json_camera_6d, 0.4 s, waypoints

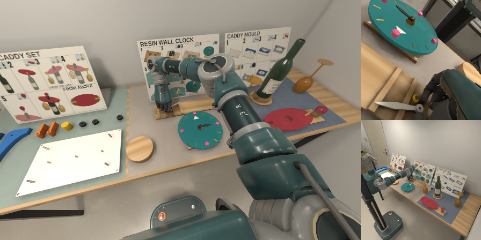R -66 -59 645, 0 61 80, 24 77 -59, 10, tips 17 29 107, 18 65 108, 6 44 75, -10 40 66, -21 39 60. Base. Head -14 53. Camera 494, 0 -60 -80
{"arm": {"position": [-0.066, -0.059, 0.645], "rotation": [0.971, -0.193, 0.141, 0.239, 0.772, -0.589], "gripper": 0.010, "thumb": [0.017, 0.029, 0.107], "index": [0.018, 0.065, 0.108], "middle": [0.006, 0.044, 0.075], "ring": [-0.010, 0.040, 0.066], "little": [-0.021, 0.039, 0.060]}, "base": [0.000, 0.000, 0.000], "head": [-0.240, 0.921]}

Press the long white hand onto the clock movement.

{"arm": {"position": [-0.066, -0.058, 0.647], "rotation": [0.971, -0.193, 0.141, 0.239, 0.773, -0.588], "gripper": 0.003, "thumb": [0.017, 0.034, 0.107], "index": [0.018, 0.060, 0.108], "middle": [0.006, 0.044, 0.075], "ring": [-0.010, 0.040, 0.066], "little": [-0.021, 0.040, 0.060]}, "base": [0.000, 0.000, 0.000], "head": [-0.238, 0.920]}
